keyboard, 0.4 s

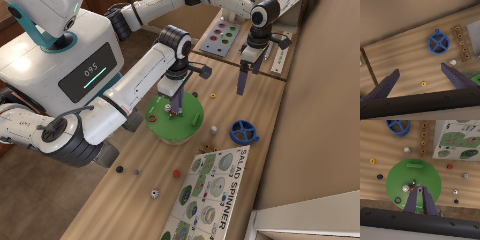R -17 523 366, -1 100 0, -49 -1 -87, 16. L 269 543 503, 11 99 -8, -60 0 -80, 128. Base. Camera 745, -1 86 51, 100 1 0

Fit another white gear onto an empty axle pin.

R> d12 f24 w17 x16
